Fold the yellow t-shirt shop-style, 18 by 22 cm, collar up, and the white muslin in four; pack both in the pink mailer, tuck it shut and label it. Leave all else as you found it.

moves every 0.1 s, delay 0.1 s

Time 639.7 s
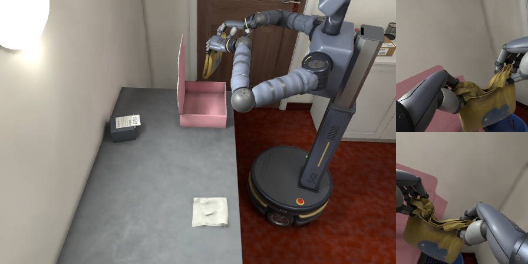C545 R528696614446582483418453533004t515537623i521555625m504557625r488551622l473553609e613695681 L517696587473583549582547466004t514462623i521445625m504443625r488450622l473447610e545687475

B500500556
B500500551
B500500546
R500500501 B500500540
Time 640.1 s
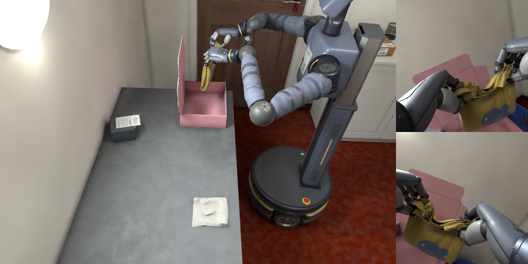C545 R519696591450582474413453518004t515537623i521555625m504557625r488551622l473553609e591695672 L513696562465583544586547481004t514462623i521445625m504443625r488450622l473447610e561687457

L500500501 B500500534
B500500528
R501500501 L501500502 B500500521
B500500515
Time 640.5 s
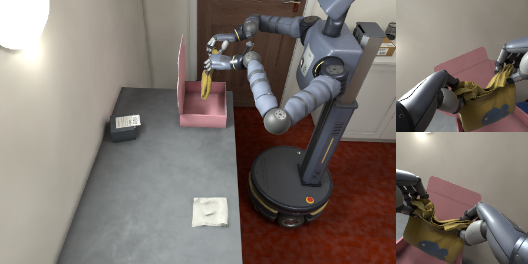C545 R516696576453582468412453508004t515537623i521555625m504557625r488551622l473553609e579695665 L513696546460583540588547491004t514462623i521445625m504443625r488450622l473447610e572687448

R501499502 B500500508
L500499501
R500500501
hold
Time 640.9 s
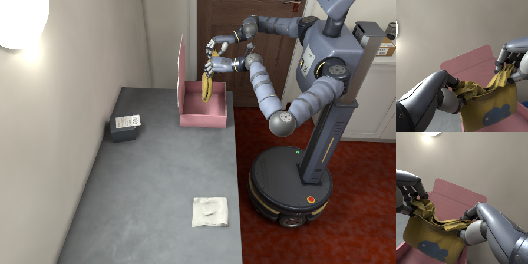C545 R516696573454582467412453506004t515537623i521555625m504557625r488550622l473553609e576695663 L514696543459583538588547493004t514462623i521445625m504443625r488450622l473447610e575687446

hold
hold
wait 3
R503501501 L504501501
R506503501 L507503501500499499500
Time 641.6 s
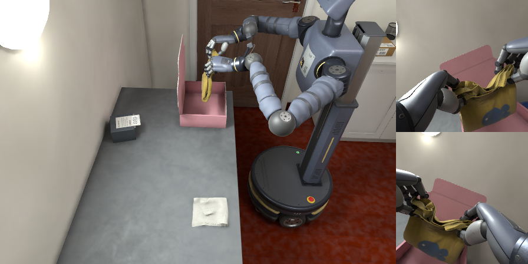C545 R516696573454582467412453506004t515537623i521555625m504557625r488550622l473553609e576695663 L514696543459583538588547493004t514462623i521445625m504443625r488450622l473447610e575687446

R508504501500499499500 L508504501
R508504502 L508504502
R508504502500499499500 L508504502500499499500
R508505502500499498500 L509504501
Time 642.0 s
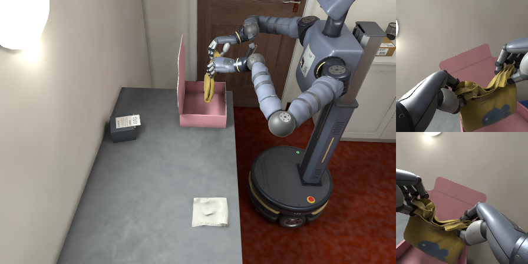C545 R519698574455583466411454505004t515537623i521555625m504557625r488550622l473553609e578696664 L517698544460583538589546494004t514462623i521445625m504443625r488450622l473447610e575688446

R508505502 L509505501500499499500
R508505501500500499500 L508505501
R508506501500500499500 L508506502500499499500
R508507501500500498500 L508506502500499498500
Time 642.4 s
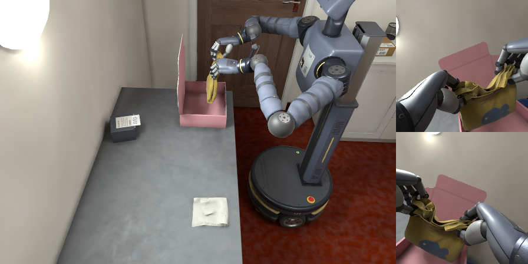C545 R522700574457584466411456505004t515537624i521555625m504557625r488550622l473553609e579697666 L521700544460584538589545495004t514462623i521445625m504443625r488450622l473447610e574689446

R508507502 L508507501
R508506502500499498500 L508507501500500499500
R508507501 L508507501500500498500
R508507501500500499500 L508507501
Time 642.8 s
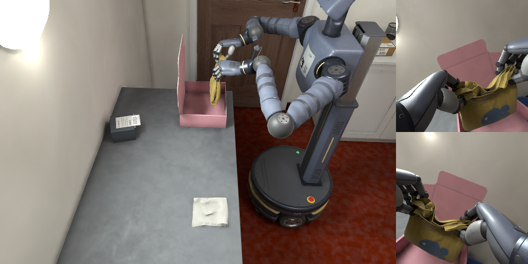C545 R526703575459585466409458504004t515537624i521555625m504557625r488550622l473553609e581698667 L524703545462584537590543496004t514462623i521445625m504443625r488450622l473447610e574691447

R507508501500500498500 L508508502500500498500
R507508501500500498500 L508508502500500498500
R508509501500500498500 L508509501500500498500
R507509501500500498500 L507509501500500498500e501502498
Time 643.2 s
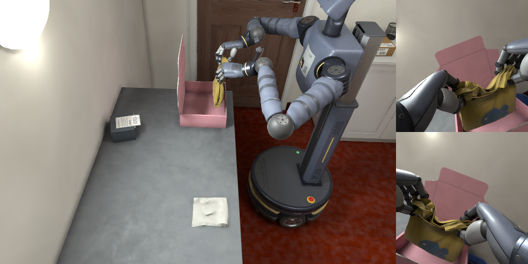C545 R529707575461586466408460504004t515537624i521555625m504557625r488550622l473553609e583700668 L528706546464586537592540496004t514462623i521445625m504443625r488450622l473447610e575692447

R506509501500500498500 L506509501500500498500e500501501
R505509501500500498500e503500503 L506509501500500498500e501502500
R504510501500500498500 L505510501500500498500
R504509501500500498500 L504510500500500498500
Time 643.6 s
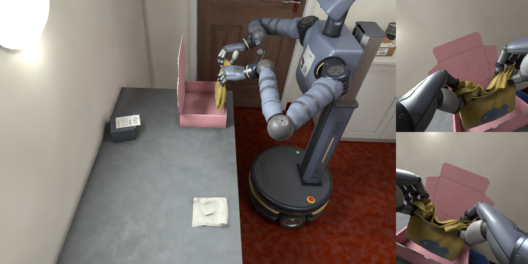C545 R532711576464587466407463504004t515537624i521555625m504557625r488550622l473553609e584701669 L531711546467587538593537496004t514462623i521445625m504443625r488450622l473447610e575694447

R503510500500500498500 L503510500
R502510500 L502509500500500499500
R502510500500500498500 L502510500499500498500
R502509500 L501510500499500498500
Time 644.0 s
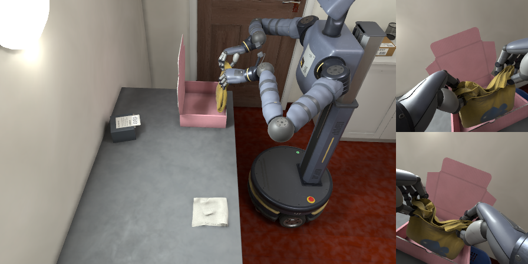C545 R533715576466587466406465504004t515537624i521555625m504557625r488550622l473553609e586702670 L532715546469587538593535496004t514462623i521445625m504443625r488450622l473447610e576696447

R501509500500500499500 L501509501500500498500
R501509500500500499500 L501509500
R501509501500500498500 L501509500500500499500
R501509501 L501509500500500499500
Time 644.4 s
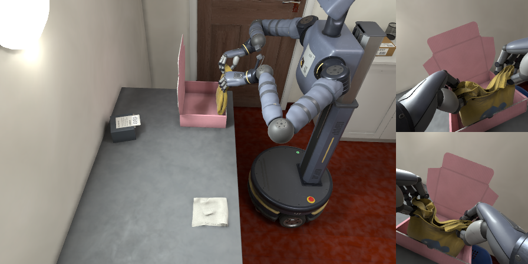C545 R534719576468588466406467504004t515537624i521555625m504557625r488550622l473553609e587704670 L533719546471588537594533496004t514462623i521445625m504443625r488450622l473447610e576698447

R500508500500500499500 L500508500500500499500
R500507500500500499500 L500508500500500499500
R500505499 L500505500
hold
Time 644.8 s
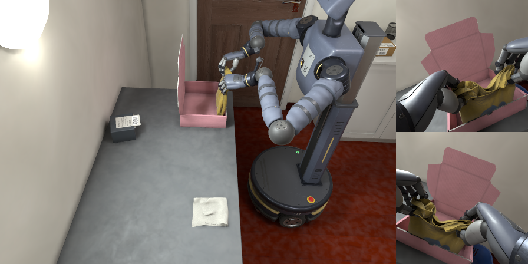C545 R534723576469589466405469504004t515537624i521555625m504557625r488550622l473553609e588706670 L533723546472589537595531496004t514462623i521445625m504443625r488450622l473447610e577700447

hold
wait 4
R498502501500500499500 L499503500500500499500
R496505501500500498500 L498507500500500498500
R495507501500500497500 L497508500500500498500
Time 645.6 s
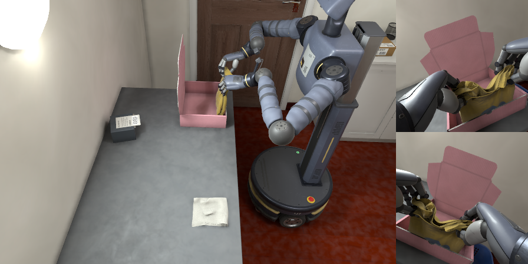C545 R534724576470589466405470504004t515537624i521555625m504557625r488550622l473553609e588706670 L533724546473589537595531496004t514462623i521445625m504443625r488450622l473447610e577700447

R494507500500500497500 L497508500500500498500e499498501
R494506500500500497500 L496508500500500498500e499499501
R493505500499500497500e498497500 L495507500500500498500
R492505501499500497500 L495507501500500498500
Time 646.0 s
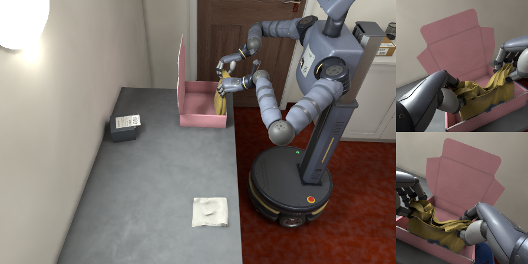C545 R531727576474590466404474504004t515537624i521555625m504557625r488550622l473553609e587707669 L531728546476590537596528496004t514462623i521445625m504443625r488450622l473447610e577700447

R492505501500500497500 L495507500500500498500
R491505501500500497500 L494506500500500497500
R491505500500500497500 L492505500500500497500
R490505500500500498500 L491505501500500497500
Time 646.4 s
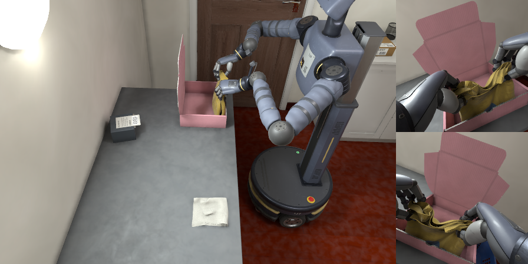C545 R528730577478591465402479504004t515537624i521555625m504557625r488550622l473553609e586706669 L529731546479591537597524496004t514462623i521445625m504443625r488450622l473447610e577701447

R490504501500500498500 L490505501499500497500
R490505501500500497500 L490504501500500497500
R490505501500500497500 L490505500500500497500
R491506500500500497500 L490506500500499497500
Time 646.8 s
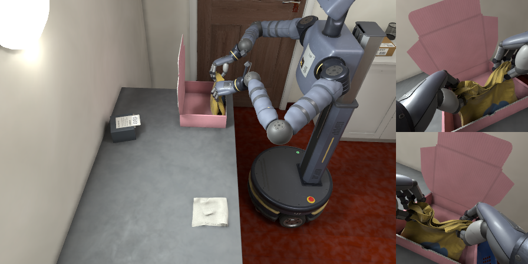C545 R524732577482592465402483504004t515537624i521555625m504557625r488550622l473553609e585706668 L525733547483591537598520495004t514463623i521445625m504443625r488450622l473447610e576701449

R491506500500500498500 L490505500500500497500
R491507501500500498500 L491505501500500497500
R491507501499500497500 L490506501500500497500
R490507501499500497500 L491507500499500497500
